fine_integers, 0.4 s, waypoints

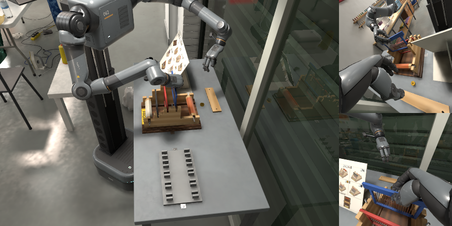R 426 60 261, -33 46 -82, 79 61 3, 1, tips 14 36 123, 24 54 124, 6 54 123, -14 43 56. L 516 327 247, 7 -9 -99, 16 98 -8, 52, tips 17 -12 124, 27 -81 125, 6 -81 125, -13 -40 66. Base. Camera 971 -888 1105, -37 61 -70, 85 52 0
42601,6039,26086,-11288,-23228,-3866,96,1400,3626,12310,2411,5387,12399,560,5357,12288,-1361,4337,5607,51616,32683,24669,2389,30482,-1285,5212,1679,-1244,12365,2668,-8122,12474,560,-8090,12472,-1311,-4018,6623,0,0,0

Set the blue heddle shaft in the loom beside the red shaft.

42668,6011,21947,-11209,-23170,-3811,0,2655,8627,8904,2240,2796,10927,560,3194,10837,-1349,4324,5608,51609,32674,24705,2560,30464,-1279,5186,1671,-1255,12366,2670,-8143,12474,560,-8077,12471,-1339,-4019,6561,1,0,1
